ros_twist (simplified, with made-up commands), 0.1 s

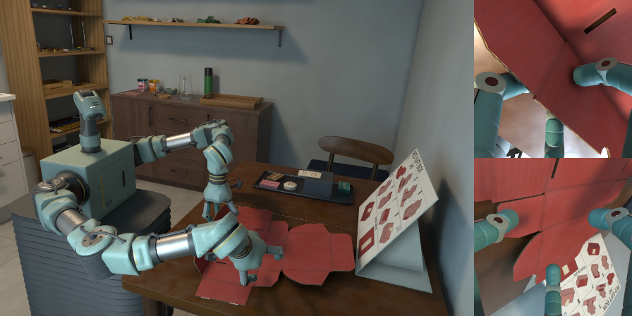R 668 -210 66, 20 69 -69, 19 67 72, 76, tips 0 -45 146, 40 23 147, -40 23 146. L 480 10 19, 1 0 -100, 99 -10 1, 11, tips 0 30 133, 6 0 133, -6 -1 133. Base. Camera 793 -962 620, -24 91 -34, 96 27 4

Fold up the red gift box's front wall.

right_twist: {linear: {x: 0.000, y: 0.000, z: 0.000}, angular: {x: 0.00, y: 0.00, z: 0.00}}
right_gripper: {position: 0.077}
right_thumb: {thumb_x: 0.000, thumb_y: 0.000, thumb_z: 0.000}
right_index: {index_x: 0.000, index_y: 0.000, index_z: 0.000}
right_middle: {middle_x: 0.000, middle_y: 0.000, middle_z: 0.000}
left_twist: {linear: {x: -0.059, y: 0.015, z: 0.001}, angular: {x: 0.00, y: 0.00, z: 0.00}}
left_gripper: {position: 0.000}
left_thumb: {thumb_x: 0.000, thumb_y: 0.020, thumb_z: 0.001}
left_index: {index_x: 0.028, index_y: -0.013, index_z: 0.014}
left_middle: {middle_x: -0.022, middle_y: -0.010, middle_z: 0.018}
cmd_vel: {linear: {x: 0.000, y: 0.000}, angular: {z: 0.00}}
